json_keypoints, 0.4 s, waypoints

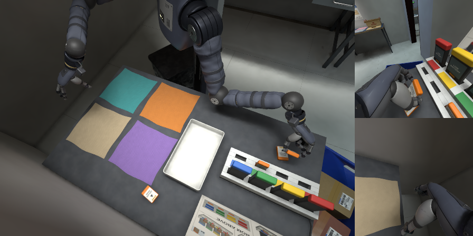R 623 21 200, 0 0 -100, 100 0 0, 96, tips 15 -12 123, 21 106 124, 4 106 125, -13 107 122, -28 104 102. L -68 718 114, 40 25 -88, 54 -84 1, 26, tips 15 -19 124, 15 -74 125, 6 -45 63, -10 -42 56, -22 -42 51. Base. Camera 425 732 891, -18 -45 -88, -88 48 -6
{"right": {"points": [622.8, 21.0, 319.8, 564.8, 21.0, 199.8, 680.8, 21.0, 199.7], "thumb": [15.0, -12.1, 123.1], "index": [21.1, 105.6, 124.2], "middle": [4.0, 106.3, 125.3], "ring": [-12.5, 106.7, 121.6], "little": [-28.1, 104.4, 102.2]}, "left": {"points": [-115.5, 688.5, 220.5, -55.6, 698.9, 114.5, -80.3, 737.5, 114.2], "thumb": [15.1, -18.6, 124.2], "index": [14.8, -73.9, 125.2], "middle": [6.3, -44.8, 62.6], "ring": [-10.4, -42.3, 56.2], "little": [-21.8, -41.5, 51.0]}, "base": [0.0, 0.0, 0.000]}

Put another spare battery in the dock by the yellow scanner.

{"right": {"points": [622.9, 20.9, 319.7, 564.9, 20.9, 199.7, 680.9, 20.9, 199.7]}, "left": {"points": [-99.6, 703.9, 182.0, -8.8, 748.4, 115.7, -26.0, 773.3, 115.8], "thumb": [15.0, -36.6, 121.2], "index": [17.7, -55.3, 121.0], "ring": [-10.4, -43.3, 55.1], "little": [-21.1, -40.7, 51.6]}}
